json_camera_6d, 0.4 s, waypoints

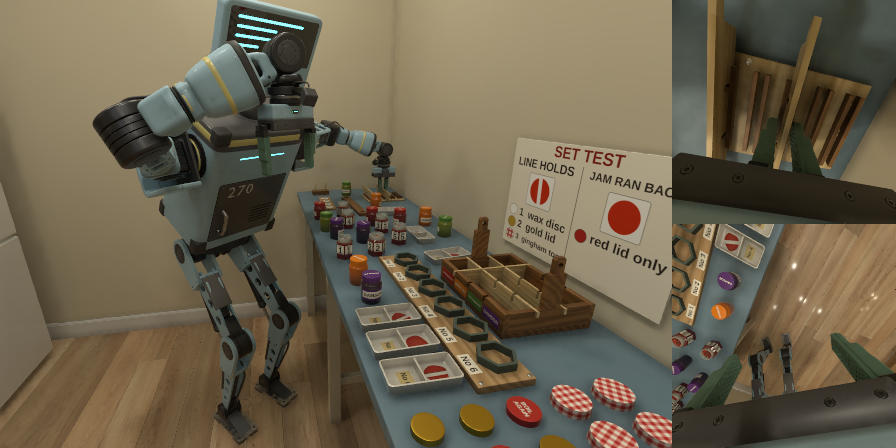R -97 -122 732, 1 95 32, -63 25 -73, 110. L 240 -173 1806, 1 95 32, 98 -7 18, 18. Base. Camera 460, -1 -95 -32
{"right": {"position": [-0.097, -0.122, 0.732], "rotation": [0.776, 0.195, -0.600, -0.631, 0.254, -0.733], "gripper": 0.110}, "left": {"position": [0.240, -0.173, 1.806], "rotation": [-0.194, -0.315, 0.929, 0.981, -0.070, 0.181], "gripper": 0.018}, "base": [0.000, 0.000, 0.000]}

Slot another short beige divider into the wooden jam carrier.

{"right": {"position": [-0.098, -0.121, 0.732], "rotation": [0.775, 0.196, -0.600, -0.632, 0.253, -0.733], "gripper": 0.110}, "left": {"position": [0.240, -0.178, 1.804], "rotation": [-0.193, -0.312, 0.930, 0.981, -0.062, 0.183], "gripper": 0.000}, "base": [0.000, 0.000, 0.000]}
